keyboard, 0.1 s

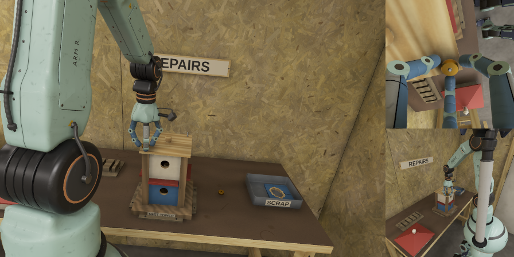R -129 342 677, 0 100 1, -74 0 -68, 32, tips 0 -24 146, 20 12 146, -21 12 147. Base. Camera 610, 3 37 93, 100 -9 0

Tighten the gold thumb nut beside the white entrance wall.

> q1 x6 thumb 0 4 0 index -3 -2 0 middle 4 -2 0
